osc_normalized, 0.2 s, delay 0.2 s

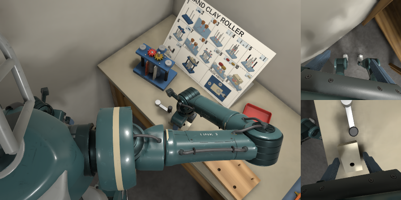R 254 -435 29, 0 0 -100, 75 -66 -1, 65. L 295 62 21, 17 -3 -99, -21 -98 -1, 110. Base. Camera -110 -255 981, 44 -6 -89, -8 -100 3

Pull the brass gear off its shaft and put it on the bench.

[0.014, 0.004, 0.094, 0.000, 0.000, 0.000, -0.19, 0.000, 0.000, 0.000, 0.000, 0.000, 0.000, -1.00, 0.000, 0.000, 0.000]
